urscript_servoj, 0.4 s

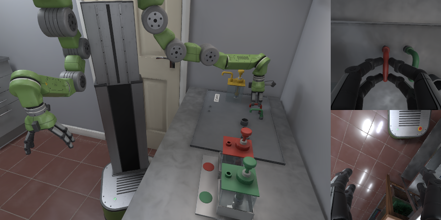R joints 13 -39 71 86 106 163 3, 373 -265 956, 0 0 -100, 0 100 0, 126, tips 18 -74 147, 18 74 147, -18 74 147, -18 -74 147. L joints 86 34 33 19 154 96 -145, 138 788 874, 6 10 -99, 87 -50 0, 6, tips 18 11 146, 18 -11 147, -18 -11 146, -18 10 146. Torso joints 766. Base. Camera 1026 46 1454, -84 18 -52, 21 98 -1
servoj([0.2342, -0.6767, 1.2313, 1.5022, 1.8576, 2.8496, 0.0522]) # right
rq_move(0) # right
set_thumb([0.018, -0.074, 0.147]) # right
set_index([0.018, 0.074, 0.147]) # right
set_middle([-0.018, 0.074, 0.147]) # right
set_ring([-0.018, -0.074, 0.147]) # right
servoj([1.4954, 0.5969, 0.5832, 0.3236, 2.6849, 1.6775, -2.5321]) # left
rq_move(243) # left
set_thumb([0.018, 0.011, 0.146]) # left
set_index([0.018, -0.011, 0.147]) # left
set_middle([-0.018, -0.011, 0.146]) # left
set_ring([-0.018, 0.010, 0.146]) # left
set_torso([0.766])
set_base([0.000, 0.000, 0.0000])

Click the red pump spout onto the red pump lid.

servoj([0.2353, -0.6659, 1.2078, 1.5126, 1.8664, 2.8406, 0.0598]) # right
servoj([1.4949, 0.5134, 0.7615, 0.3330, 2.6220, 1.8161, -2.5884]) # left
rq_move(255) # left
set_thumb([0.018, -0.004, 0.139]) # left
set_index([0.018, 0.010, 0.136]) # left
set_middle([-0.018, 0.009, 0.136]) # left
set_ring([-0.018, -0.011, 0.136]) # left
set_torso([0.769])
set_base([0.000, 0.000, -0.0005])
